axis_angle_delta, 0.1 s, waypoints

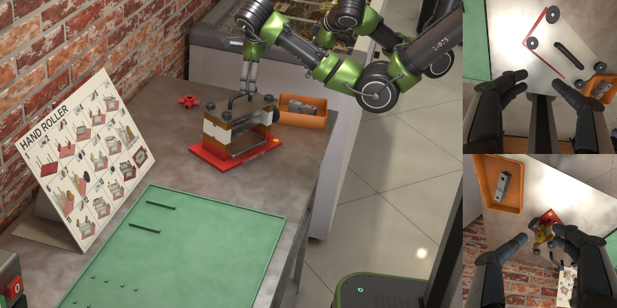R 444 -138 1080, 26 0 -97, -26 96 -6, 39, tips 0 -29 145, 12 28 146, -12 28 147. L 605 30 1089, 1 0 -100, -9 -100 0, 38, tips 0 28 146, 12 -27 147, -12 -27 147. Base. Camera 533 1581 1859, 6 -84 -54, -99 -11 7

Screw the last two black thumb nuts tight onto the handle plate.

right position: -1.5 -0.8 1.3; rotation: -0.15 -0.99 -0.02 2.4; gripper: 4.0; thumb: 0.0 0.0 0.0; index: 0.0 0.1 0.0; middle: 0.0 0.0 0.0
left position: -5.3 1.4 1.0; rotation: 0.83 0.55 0.08 0.5; gripper: 3.9; thumb: 0.0 -0.1 -0.1; index: 0.0 0.0 0.0; middle: 0.0 0.0 0.0
base: -0.1 0.0 0.0
